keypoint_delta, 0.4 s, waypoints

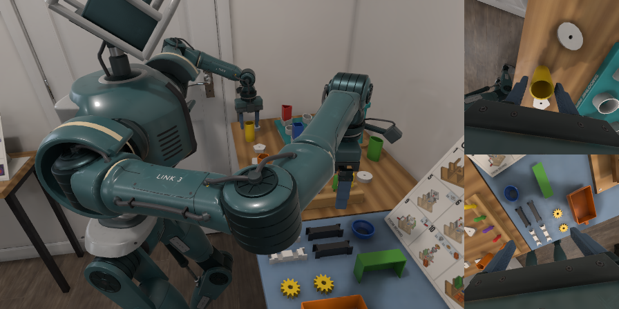R 193 410 507, 0 100 0, -13 0 -99, 110. L 32 585 1162, -1 100 -1, 99 1 17, 54. Base. Camera 660, -4 53 85, 100 7 0

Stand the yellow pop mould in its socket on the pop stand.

R500500500 L500502500479499497523500504 B499500500
